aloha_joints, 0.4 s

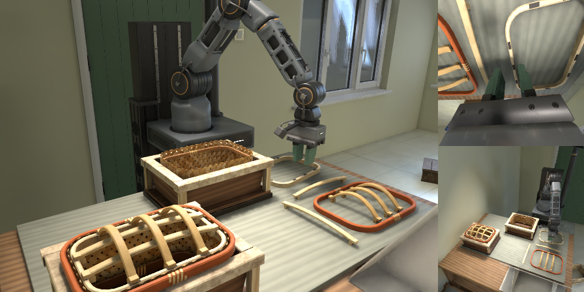R joints -20 32 110 0 39 -80, 467 145 88, -1 -1 -100, -98 -17 1, 28. Torso joints 508. Base. Camera 1131 -598 455, -79 53 -32, 56 83 0
[-0.342, 0.560, 1.915, -0.004, 0.677, -1.400, 0.30, 0.508, 0.000, 0.000, 0.000]

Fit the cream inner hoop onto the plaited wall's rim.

[-0.349, 0.580, 1.912, 0.000, 0.656, -1.397, 0.30, 0.508, 0.000, 0.000, 0.000]
